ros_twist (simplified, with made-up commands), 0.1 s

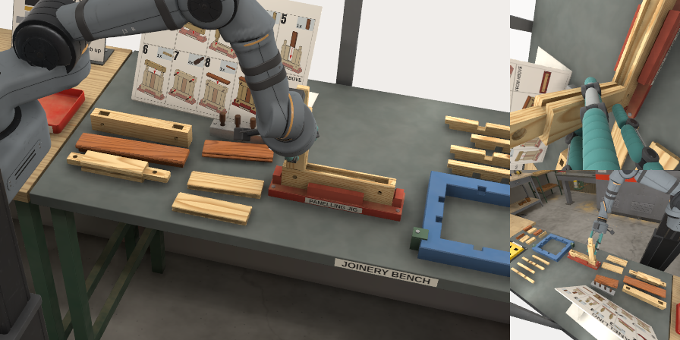R 411 -476 939, 70 1 -72, -36 -86 -36, 47. Base. Camera -830 -689 1914, 75 18 -64, 25 -97 3

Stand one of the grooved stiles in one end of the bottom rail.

twist: {linear: {x: 0.000, y: 0.000, z: 0.000}, angular: {x: 0.00, y: 0.00, z: 0.00}}
gripper: {position: 0.061}
cmd_vel: {linear: {x: 0.000, y: 0.000}, angular: {z: 0.00}}
